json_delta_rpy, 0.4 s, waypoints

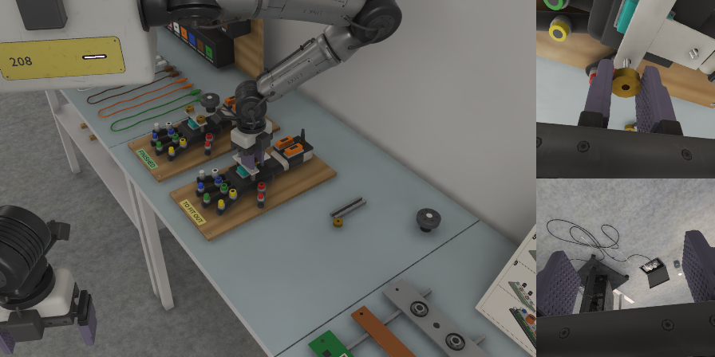R 517 13 335, 0 0 -100, 0 100 0, 94. L -77 337 114, 0 0 -100, -65 76 0, 24. Base. Camera 936 260 958, -74 8 -67, 12 99 -1

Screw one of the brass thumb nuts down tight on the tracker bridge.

{"right": {"position": {"x": 0.2, "y": 0.2, "z": 0.5}}, "left": {"position": {"x": -2.3, "y": -0.1, "z": -1.0}, "rotation": {"roll": 0.1, "pitch": 0.1, "yaw": 0.0}, "grip": 0.00}, "base": {"forward": 0.1, "left": 0.1, "turn_left": 0.0}}
